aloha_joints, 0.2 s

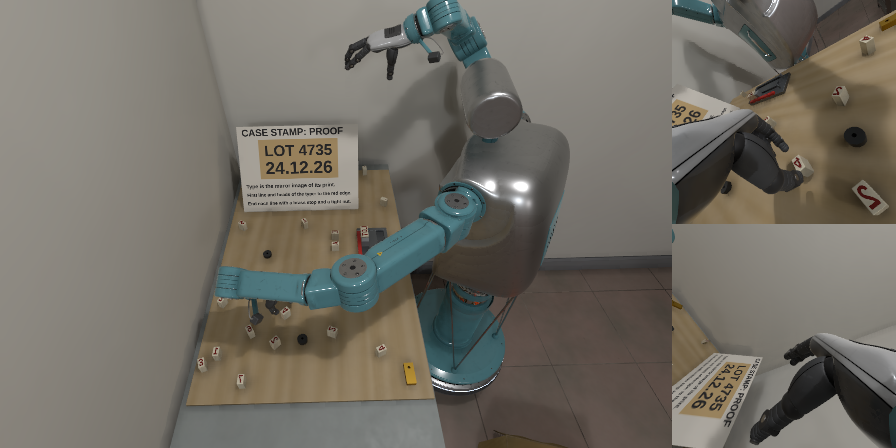R joints 149 3 -70 80 -99 93 -139, 444 66 523, 44 -12 -89, 76 58 30, 96, tips 15 -12 123, 21 106 124, 4 106 125. L joints 101 78 -102 57 127 -101 -124, 395 558 66, 0 0 -100, 21 98 0, 21, tips 15 -22 124, 15 -72 126, 7 -43 74. Torso joints 216. Base. Camera -32 900 925, 41 -57 -72, -82 -57 -1
[1.771, 1.357, -1.772, 0.990, 2.223, -1.758, -2.159, 0.22, 0.015, -0.022, 0.124, 0.015, -0.072, 0.126, 0.007, -0.043, 0.074, 2.605, 0.057, -1.220, 1.401, -1.728, 1.631, -2.431, 1.00, 0.015, -0.012, 0.123, 0.021, 0.106, 0.124, 0.004, 0.106, 0.125, 0.216, 0.000, 0.000, 0.000]

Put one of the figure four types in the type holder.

[1.748, 1.354, -1.775, 0.989, 2.231, -1.739, -2.171, 0.22, 0.015, -0.022, 0.124, 0.015, -0.072, 0.126, 0.007, -0.043, 0.074, 2.605, 0.057, -1.220, 1.400, -1.728, 1.631, -2.432, 1.00, 0.015, -0.012, 0.123, 0.021, 0.106, 0.124, 0.004, 0.106, 0.125, 0.216, 0.000, 0.000, 0.000]
